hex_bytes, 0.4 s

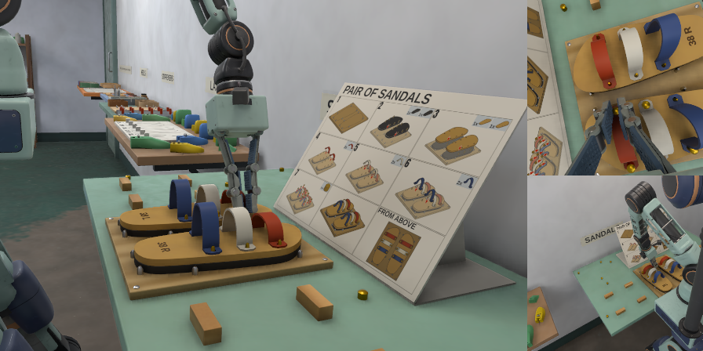R -21 229 749, 14 94 -31, -91 0 -41, 11. Base. Camera 283, 1 23 97, 100 -5 0

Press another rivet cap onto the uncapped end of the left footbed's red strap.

8038047F3800800800D7E800800800
